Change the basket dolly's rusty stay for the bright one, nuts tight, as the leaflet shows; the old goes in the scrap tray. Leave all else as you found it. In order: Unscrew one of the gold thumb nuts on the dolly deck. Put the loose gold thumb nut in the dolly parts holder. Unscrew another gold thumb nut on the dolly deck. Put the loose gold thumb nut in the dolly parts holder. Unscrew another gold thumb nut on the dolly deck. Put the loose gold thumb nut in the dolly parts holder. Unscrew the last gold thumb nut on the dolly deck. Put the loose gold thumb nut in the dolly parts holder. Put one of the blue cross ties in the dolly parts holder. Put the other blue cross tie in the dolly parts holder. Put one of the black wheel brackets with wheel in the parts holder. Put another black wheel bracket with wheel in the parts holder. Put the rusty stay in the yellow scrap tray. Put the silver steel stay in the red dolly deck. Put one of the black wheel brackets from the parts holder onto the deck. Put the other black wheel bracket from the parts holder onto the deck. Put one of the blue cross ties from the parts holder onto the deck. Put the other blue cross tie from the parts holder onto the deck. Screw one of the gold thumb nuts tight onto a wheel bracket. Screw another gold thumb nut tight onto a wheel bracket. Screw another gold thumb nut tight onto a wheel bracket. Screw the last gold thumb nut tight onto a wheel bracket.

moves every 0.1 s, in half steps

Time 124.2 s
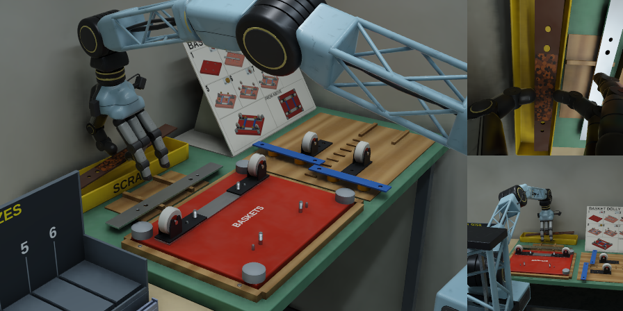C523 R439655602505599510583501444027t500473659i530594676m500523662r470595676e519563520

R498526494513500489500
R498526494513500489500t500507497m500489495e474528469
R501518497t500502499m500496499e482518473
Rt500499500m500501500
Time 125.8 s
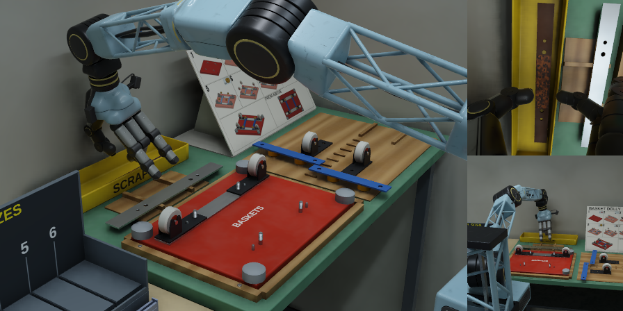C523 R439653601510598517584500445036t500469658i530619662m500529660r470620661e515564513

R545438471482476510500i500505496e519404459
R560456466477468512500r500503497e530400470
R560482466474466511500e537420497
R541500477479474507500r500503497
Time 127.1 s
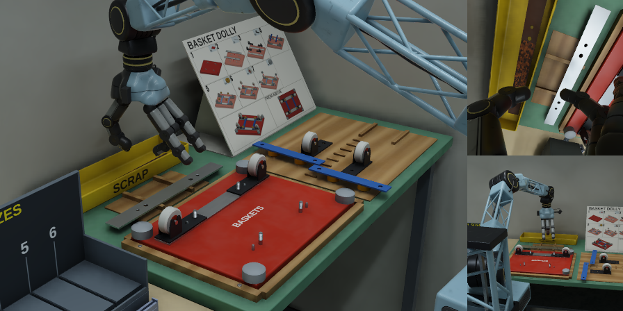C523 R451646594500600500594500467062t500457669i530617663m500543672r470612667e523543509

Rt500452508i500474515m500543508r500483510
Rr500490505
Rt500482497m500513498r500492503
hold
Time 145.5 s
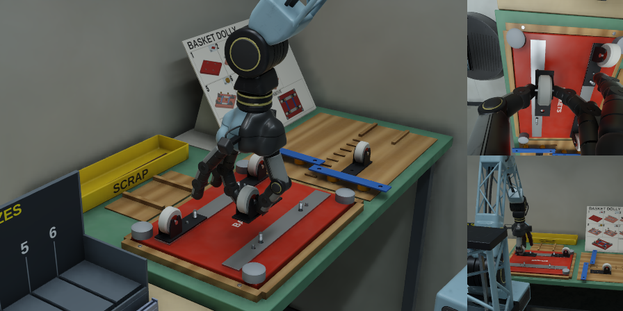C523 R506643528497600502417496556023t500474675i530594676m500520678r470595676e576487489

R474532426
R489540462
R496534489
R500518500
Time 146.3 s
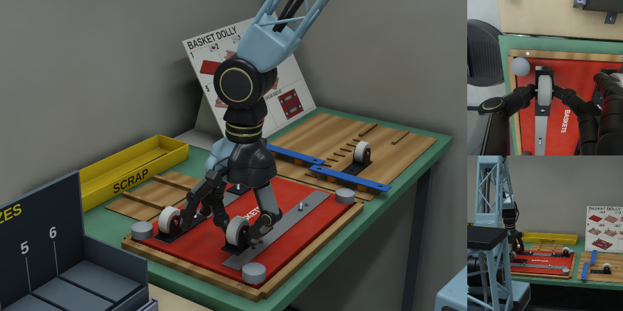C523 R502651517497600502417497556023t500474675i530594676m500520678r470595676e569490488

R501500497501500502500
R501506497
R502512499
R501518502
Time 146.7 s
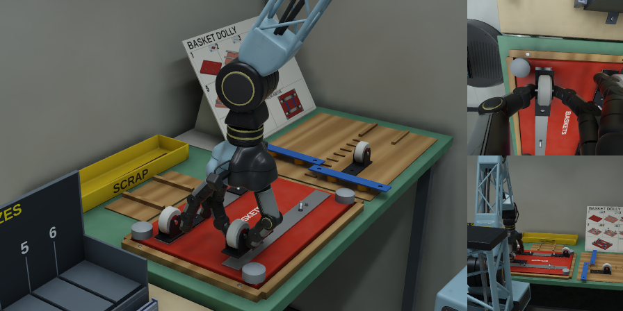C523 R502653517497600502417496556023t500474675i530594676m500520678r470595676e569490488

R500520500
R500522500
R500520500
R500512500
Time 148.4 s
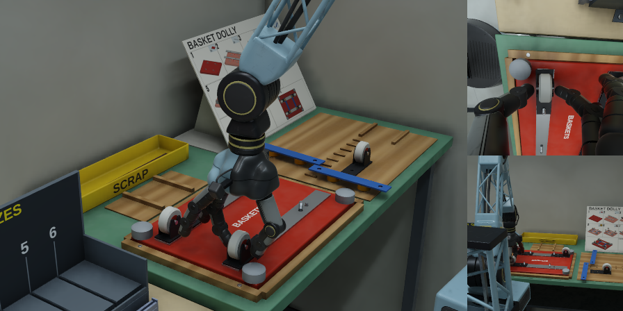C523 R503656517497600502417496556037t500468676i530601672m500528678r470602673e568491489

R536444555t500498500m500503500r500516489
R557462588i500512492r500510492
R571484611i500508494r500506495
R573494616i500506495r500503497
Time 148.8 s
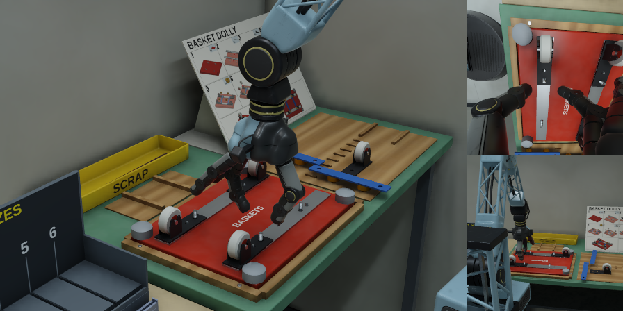C523 R513646533496600502417496556046t500464676i530622660m500533678r470622660e579487492

R576500618r500503497
R576502618
R577500617
R576500618
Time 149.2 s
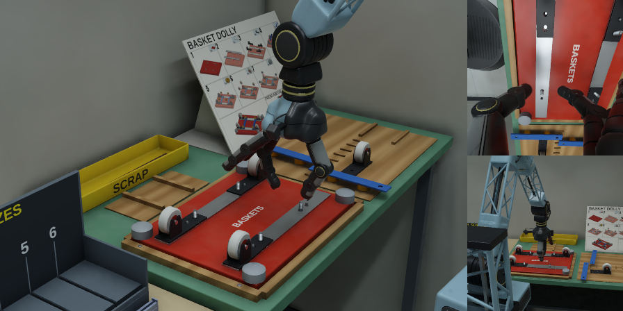C523 R529646557496600502417496556046t500464676i530624657m500533678r470625657e585488503

R576500618
R576500618
R575500616
R575500616
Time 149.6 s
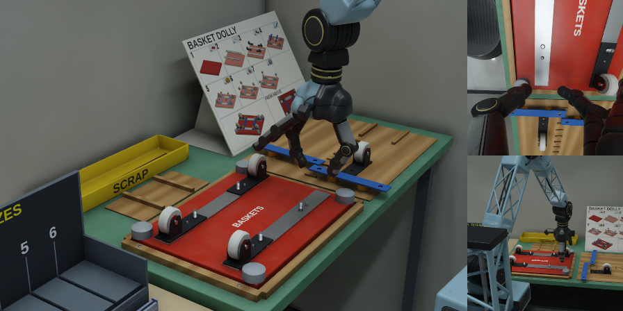C523 R544646582496600502417496556046t500464676i530624657m500533678r470625657e590492515

R576500618
R576500618
R576500618
R575500616
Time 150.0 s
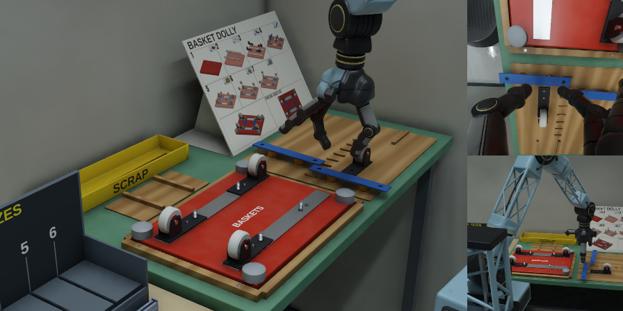C523 R559646606496600502417496556046t500464676i530624657m500533678r470625657e596497527

R574502612
R566508602
R545526573501500497500
R525540540
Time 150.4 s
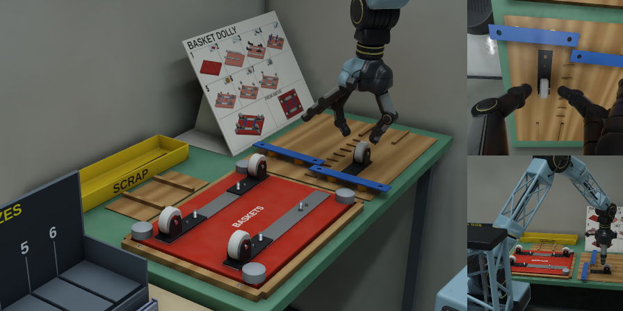C523 R573648627497600501417497556046t500464676i530625657m500533678r470625657e601505540

R507532513
hold
R499500498
hold
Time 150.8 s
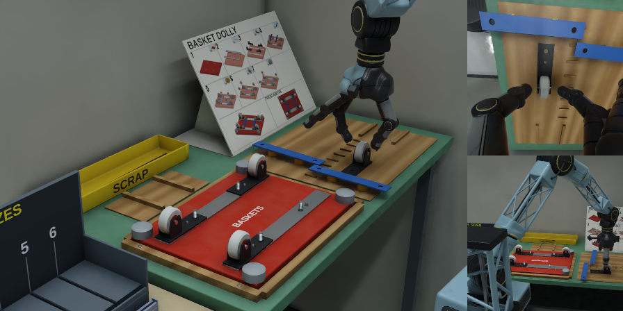C523 R574652628498600502417497556046t500464676i530625657m500533678r470625657e601508542

R500502500
R500514500
R498532501501502502500
R499548503
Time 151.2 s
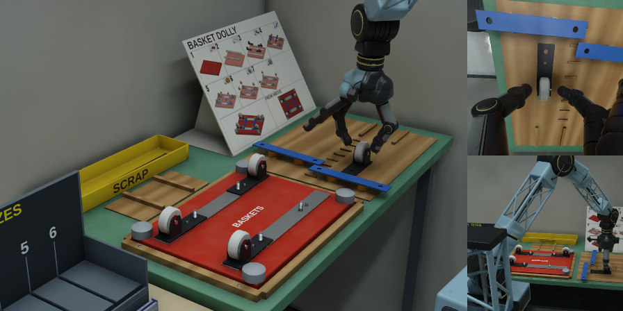C523 R573655628497600502417496556046t500464676i530625657m500533678r470625657e600509544

R500550500t500501500m500499500
R500534500t500505500m500495500
R500516500
Rt500505500m500495500
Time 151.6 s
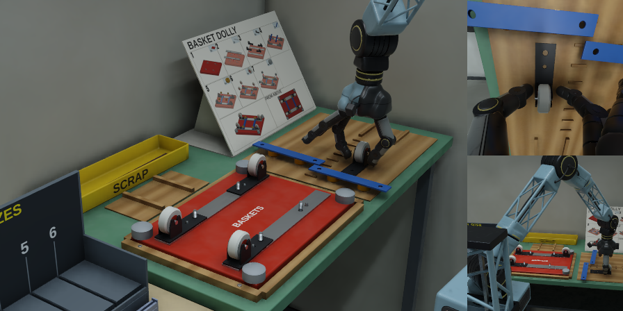C523 R573663629497600502418496556041t500466676i530625657m500531678r470625657e600513547

Rt500504500m500495500
Rt500504500m500495500
Rt500504500m500495500
Rt500504500m500495500
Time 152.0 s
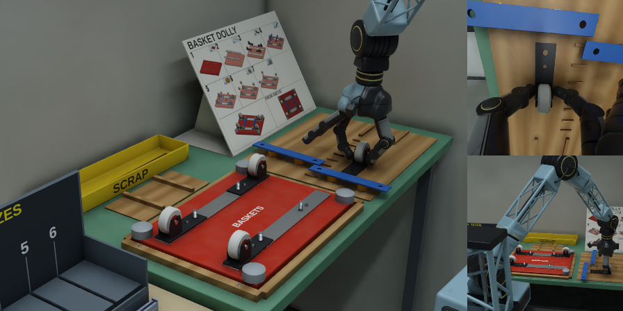C523 R574663629497600502418496556029t500471676i530625657m500524678r470625657e600513547

Rt500504500m500495500
Rt500499500m500499500
Rt500505498i500498502m500492497r500497502
Rt500510497i500493506m500484494r500493506
Rt500515495i500493506m500479491r500493506
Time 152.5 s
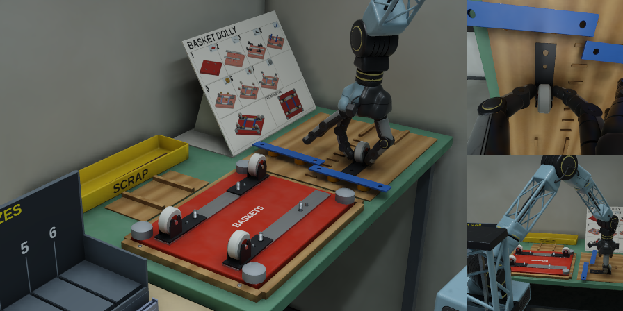C523 R574663629497600502418496556024t500473675i530622659m500521678r470622659e600513547

R499494498i500492506m500480492r500492506
R499486498i500492506m500479492r500492506
R500476500i500492506r500492506
R500472500i500492505r500492505
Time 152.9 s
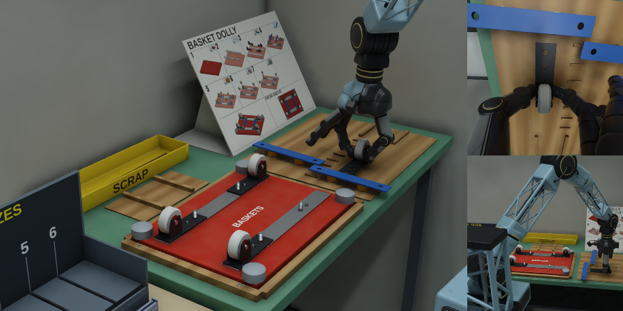C523 R573660629497600503417496556023t500474675i530612667m500520677r470612667e600511546

R500480500i500492505r500492505
R500490500i500492505r500492505
Ri500492505r500492505
Ri500493504r500492504
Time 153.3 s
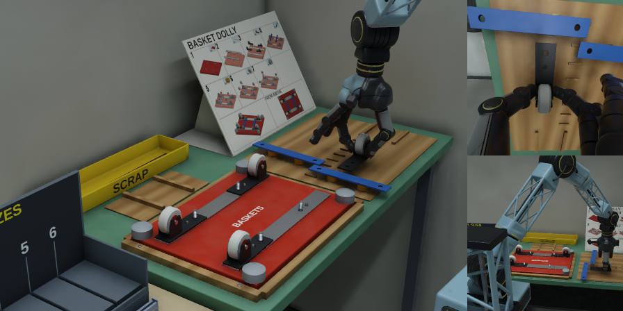C523 R573658629497600502417496556023t500474675i530603673m500520677r470602673e600510545

R499494498
R496472495
R491450486i500498500r500497501
R474444456
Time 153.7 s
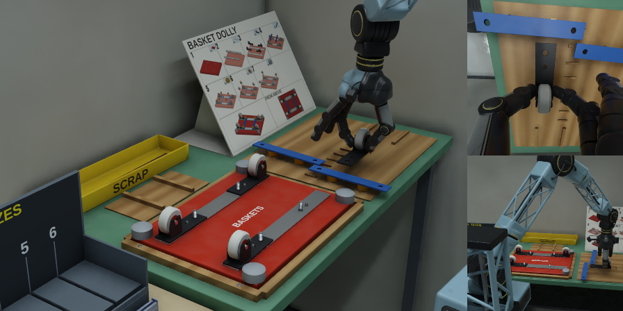C523 R573653628497600503417496556023t500474675i530598675m500520677r470596676e601507542

R457458426i500498501m500480492
R443478404i500498501
R438492397
R435498394
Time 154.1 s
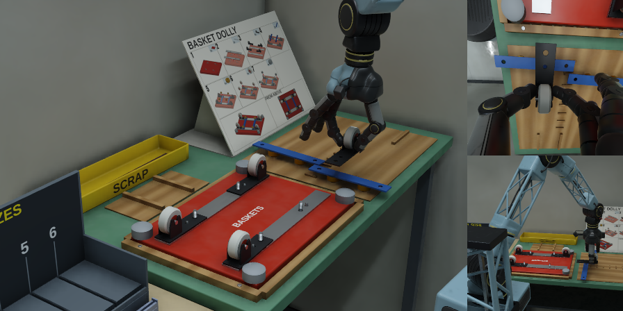C523 R562647610497600503418496556023t500474675i530595676m500520677r470595676e597499529

R434498392
R435498394
R437500395
R443500406
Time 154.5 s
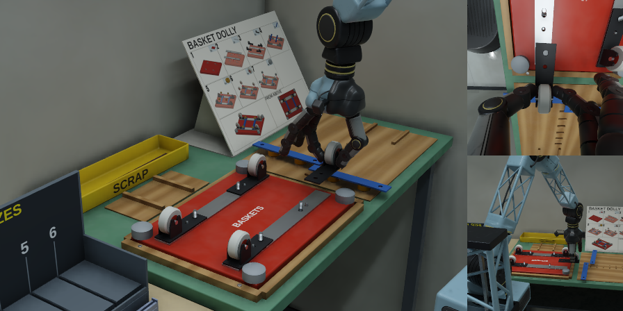C523 R549647588497600503418496556023t500474675i530595676m500520677r470595676e591493518

R452502419
R469516447
R484526474
R495522493
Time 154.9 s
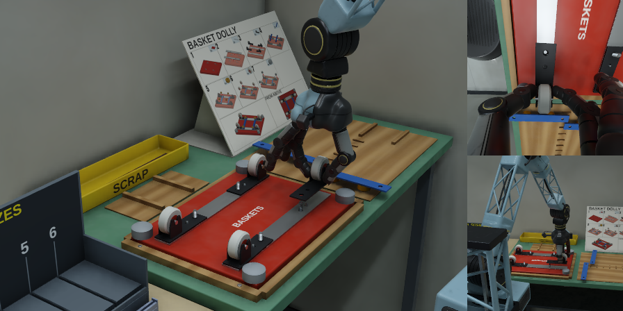C523 R542650576497600503417496556023t500474675i530595676m500520677r470595676e588492513

hold
hold
R500498500
hold
R501498502
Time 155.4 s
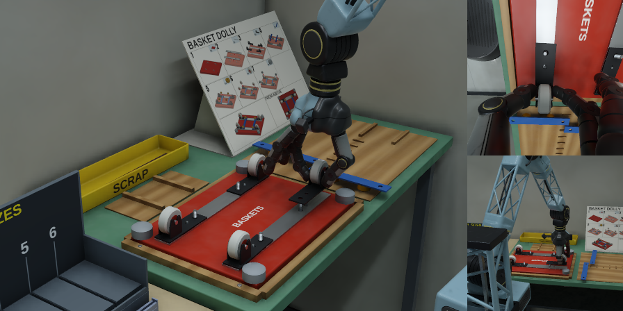C523 R542651575497600502417496556023t500474675i530595676m500520677r470595676e587492514

R503498503497500499500
R503504503
R501512502
R500518500
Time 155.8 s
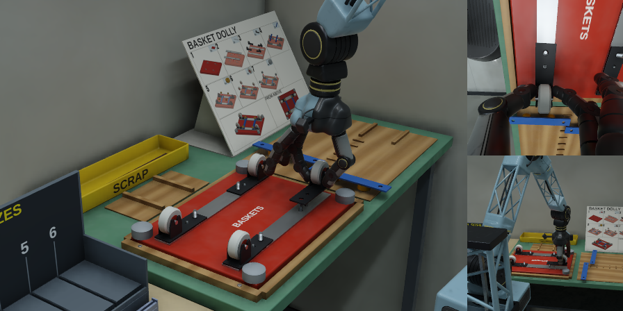C523 R542652576497600501417497556023t500474675i530595676m500520677r470595676e587493515

R500520500
R502520499
R500520500
R500512500
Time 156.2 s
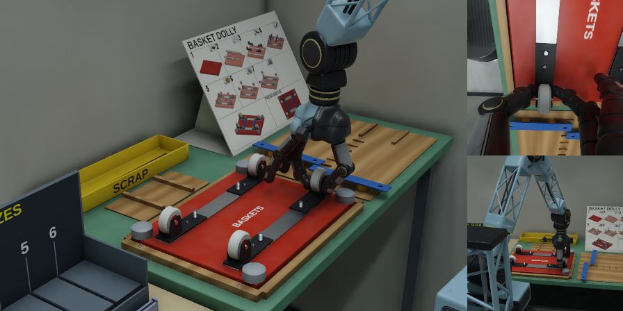C523 R542657576497600501417497556023t500474675i530595676m500520677r470595676e585495518

hold
hold
hold
hold
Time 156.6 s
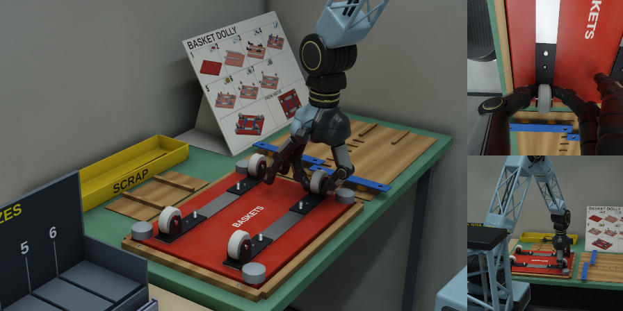C523 R542657576497600501417497556023t500474675i530595676m500520677r470595676e585495518

R500502500t500507498m500490497
Rt500499500m500499500
R501500497m500501500
hold
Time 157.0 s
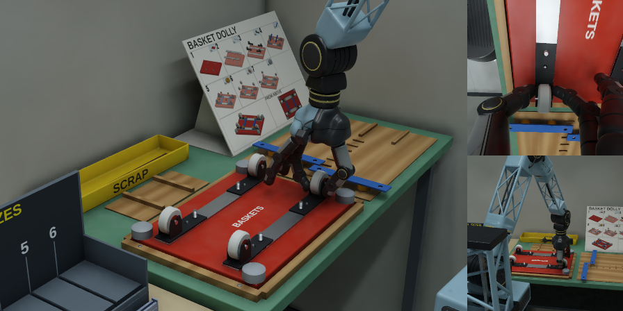C523 R542657576497600501417497556027t500472676i530595676m500522678r470595676e585495518

R501496497t500499500m500501500
R502496499
R504496499t500495500i500502499m500505500r500502499
R504492499t500498500i500510495m500504500r500510495
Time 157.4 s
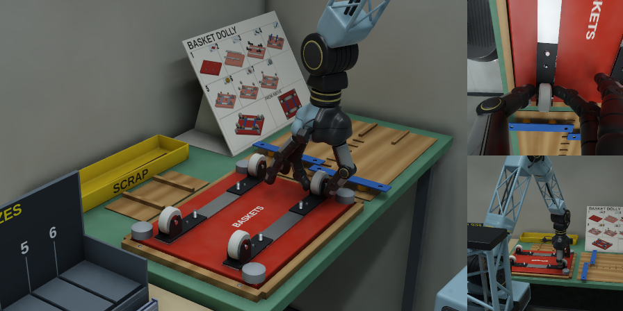C523 R543657576497600501417497556030t500471676i530595676m500524678r470595676e585495518

R503470501t500496500i500512494m500506500r500512494
R506446504500508500500t500497500i500516490r500518490
R515434518503542501500t500498500i500516489m500503500r500517489
R527436535502580499500i500515489m500502500r500514489
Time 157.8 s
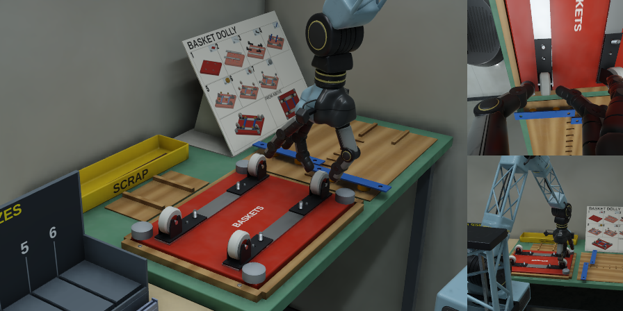C523 R545646578497600503430496571039t500467676i530615664m500530678r470616664e589491512

R541454556500602500500r500509492
R554474570500608500500i500507495r500506495
R562498578502610499500r500504497
R559516577502610499500i500502498
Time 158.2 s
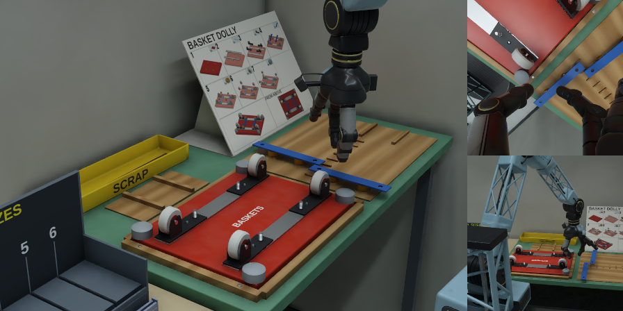C523 R556642592500600504500496600040t500467676i530624657m500531678r470624657e586491511

R549542566501610497500
R540560552503604497500
R523568530503570497500
R511564513504530499500
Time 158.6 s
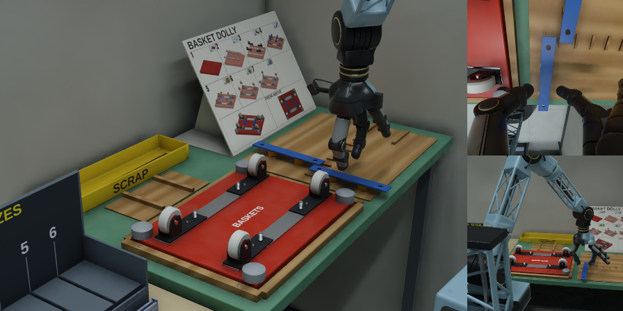C523 R563652601503600503556495583040t500467676i530624657m500531678r470624657e576500519

R503542503502506499500
R500518500
hold
hold
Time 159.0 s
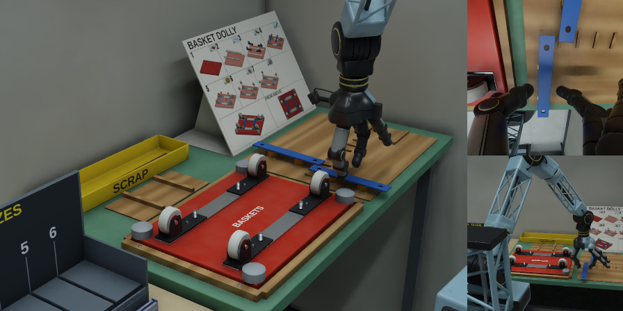C523 R563657602504600504558495581040t500467676i530624657m500531678r470624657e574502522

R502512499
R503522501
R503530501
R501530502t500501500m500498500
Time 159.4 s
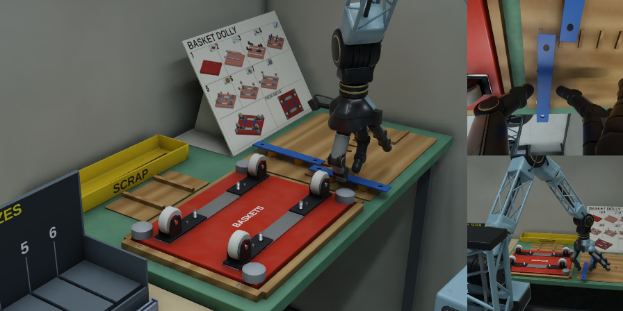C523 R564662602504600504558495581040t500467676i530624657m500531678r470624657e573504524

R500522500t500505500m500495500
R500510500m500495500
Rt500505500m500495500
Rt500505500m500495500
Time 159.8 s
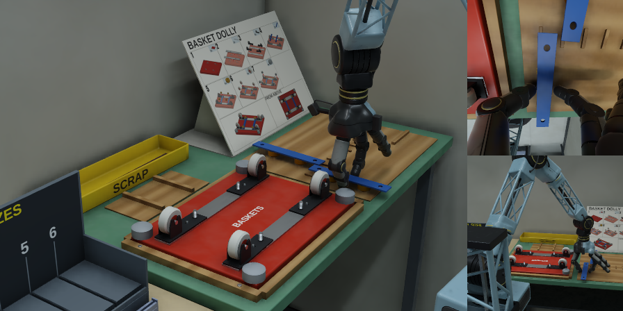C523 R564664602504600504558495581030t500472676i530624657m500525678r470624657e573506526

Rt500505500m500495500
Rt500505500m500495500
R500500500t500499500m500499500
Rt500505498i500498502m500492497r500498502
Rt500510496i500494505m500483493r500493506
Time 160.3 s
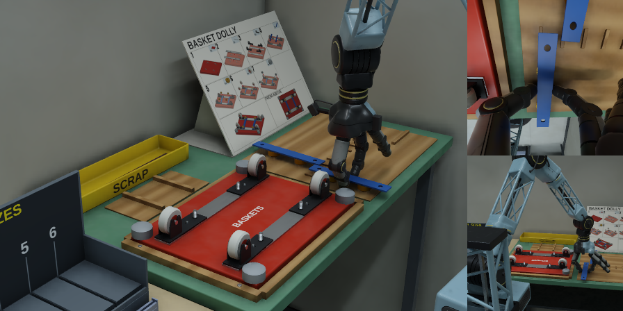C523 R564664602503600504558495581025t500474676i530624657m500522678r470624657e573506526

Rt500515495i500493506m500478491r500493506
R500494500i500492506r500492506
R500486500i500492506r500492506
R500476500i500492506r500492506
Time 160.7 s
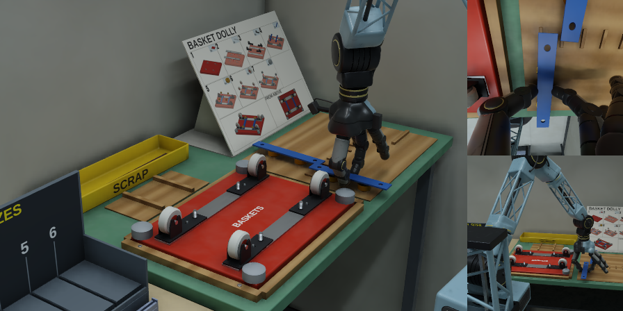C523 R564663602504600504558495581022t500476675i530615664m500521677r470615665e573505525

R500470500i500492505r500492505
R500478500i500492505r500492505
R500490500i500492505r500492505
Ri500492505r500492505
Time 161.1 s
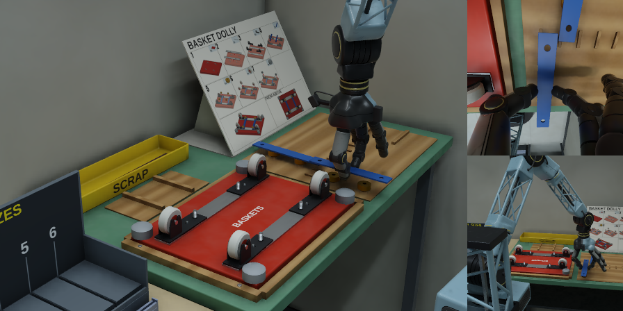C523 R564659602503600504558495581022t500476675i530605671m500521677r470605672e574503523

Ri500492504r500494503
R499494498
R497466497i500495502
R490434491i500497502r500497501
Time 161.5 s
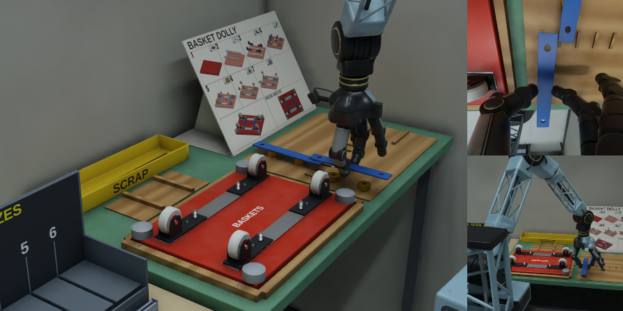C523 R563655602503600504558495581022t500476675i530597675m500521677r470599675e574502522

R468412471
R443416448i500498501r500496501
R416442426500498500500
R402472414
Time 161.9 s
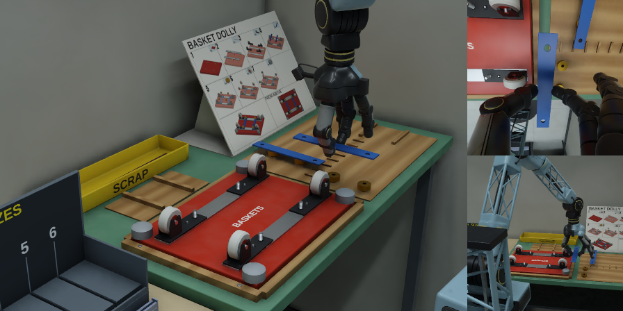C523 R550640590503600505558494582022t500476675i530594677m500521677r470594676e576493507

R394494406
R393498406
R394498406
R397500407498498501500
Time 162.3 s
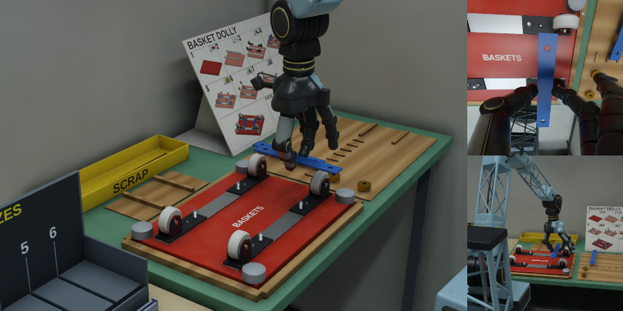C523 R529640571503600505558494582022t500476675i530594677m500521677r470594676e570492495

R394502406
R394500406500498500500
R394504406
R400514410
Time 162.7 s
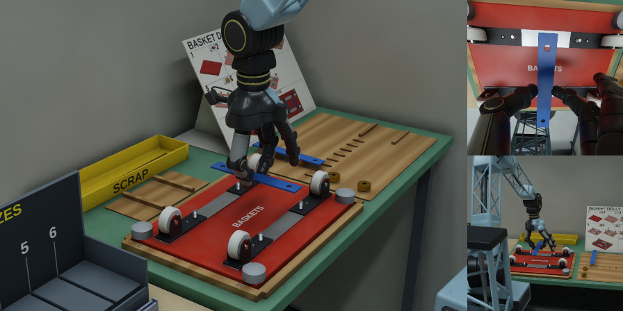C523 R507641551504600505557494582022t500476675i530594677m500521677r470594676e563493485

R420542429498498501500
R441566449
R469570473
R488554489
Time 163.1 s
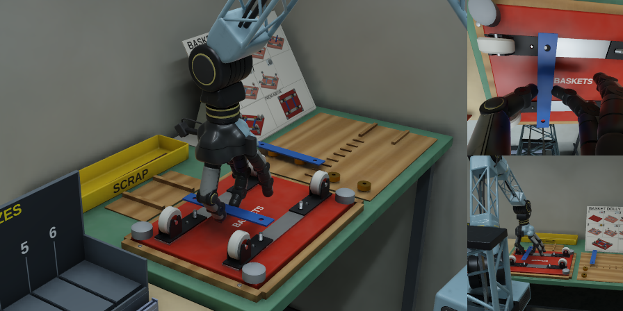C523 R497652541504600504556494583022t500476675i530594677m500521677r470594676e552499483

R499530498
R501510502
hold
hold
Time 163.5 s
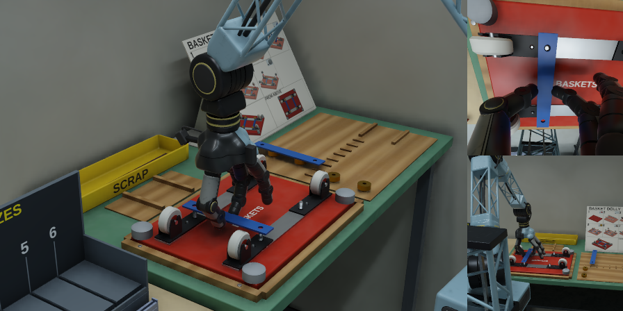C523 R496656541503600504556495583022t500476675i530594677m500521677r470594676e550501484

hold
R502500499501500502500
R502502499
R502506499
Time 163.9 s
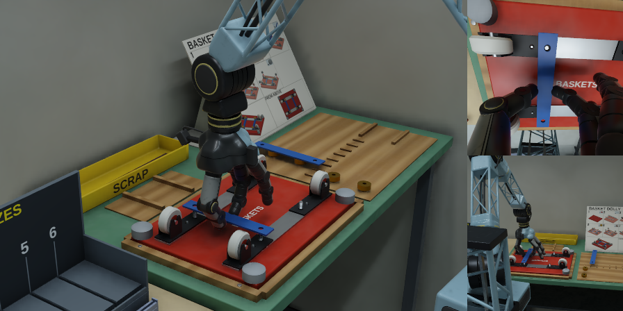C523 R497656541502600505556495583022t500476675i530594677m500521677r470594676e550500484

R500512500
R500518500
R503520501
R502514499
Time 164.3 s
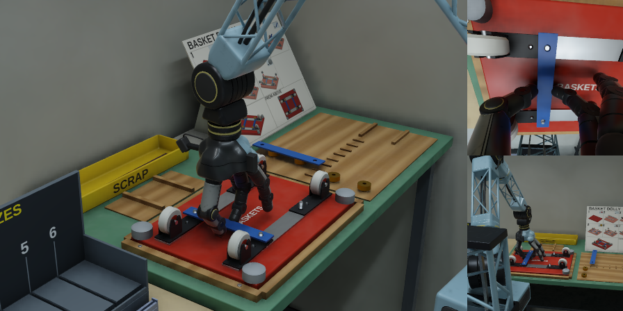C523 R497660541503600504556495583022t500476675i530594677m500521677r470594676e548502485

R500504500
hold
hold
R500502500t500507498m500489497
Rt500499500m500499500
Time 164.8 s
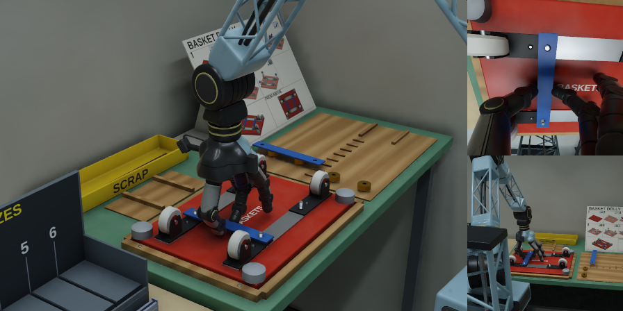C523 R497660541502600504556495583022t500476675i530594677m500521678r470594676e548502485

Rm500500499
R500500500t500499500m500500499
Rt500499500m500500499
R500494500t500498500i500502499m500501500r500502499
